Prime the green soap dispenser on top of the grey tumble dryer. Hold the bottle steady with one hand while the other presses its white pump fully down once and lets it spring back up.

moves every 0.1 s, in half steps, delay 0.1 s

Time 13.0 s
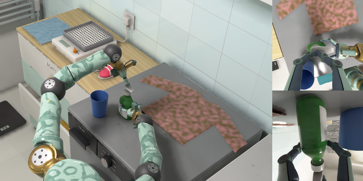C539 R508770559464528589407499462042t500468596i500521597e525756457 L507746562536592514535500406000t500503595i500496596e441725523

L500512498t500497499
L500512498t500496499
L500514498i500506498
L500516498
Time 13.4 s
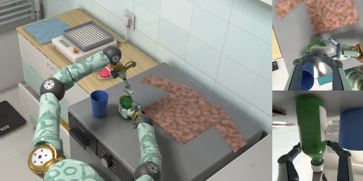C539 R508770559464528589407499462042t500467596i500521597e525756457 L507747562536592514535500406000t500503595i500496595e441726523

L500518498
hold
L500520500
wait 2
L500506500
L500492500e509486496
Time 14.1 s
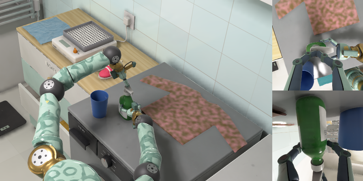C539 R507770559464528589407499463042t500467596i500520597e524756457 L507747562537592514535500406000t500502595i500495595e440726523

L500474498t500495499i500507498
L501458496t500496500i500506499
Ri500478492 L499452496t500507504i500495503
L499450494t500530505i500473505
